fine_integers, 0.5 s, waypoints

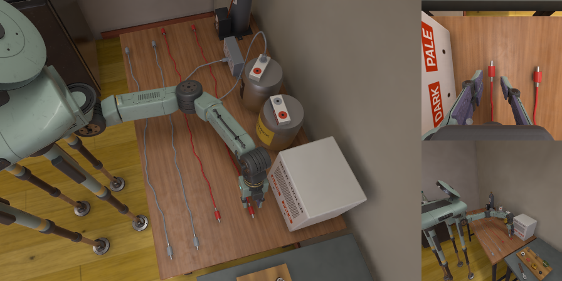R 539 -542 68, -9 -22 -97, -93 36 0, 36. Base. Camera 279 -676 1100, 24 36 -90, 82 -57 -1
53918,-54215,6838,16665,-24202,1966,3601,0,0,0

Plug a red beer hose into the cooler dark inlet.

53902,-54159,2401,16771,-24135,1991,2800,-3,1,1
